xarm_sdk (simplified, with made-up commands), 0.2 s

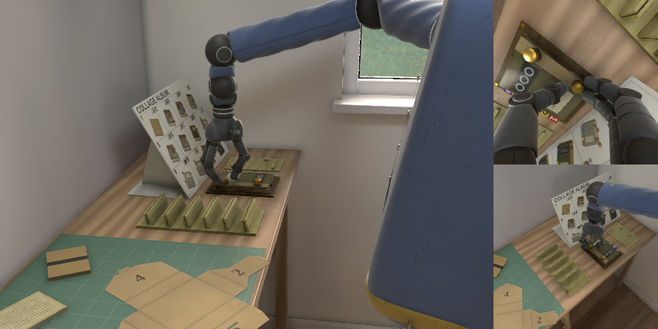R 801 -405 49, 1 -1 -100, 57 82 0, 27, tips 0 -26 177, 15 24 178, -15 24 178. Base. Camera -86 861 654, 51 -79 -35, -85 -53 -2
arm.set_servo_cartesian([800.5, -405.3, 49.4, -179.9, 0.5, 145.3])
arm.set_gripper_position(152)
arm.move_thumb(0.0, -25.6, 176.9)
arm.move_index(15.2, 24.2, 178.2)
arm.move_middle(-15.2, 23.9, 178.1)
base.move(0.0, 0.0, 0.0)

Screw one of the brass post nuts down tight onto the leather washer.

arm.set_servo_cartesian([802.1, -405.1, 50.6, -179.9, 0.4, 169.3])
arm.set_gripper_position(149)
arm.move_thumb(0.0, -25.7, 177.2)
arm.move_index(15.2, 24.1, 178.2)
arm.move_middle(-15.2, 23.8, 178.2)
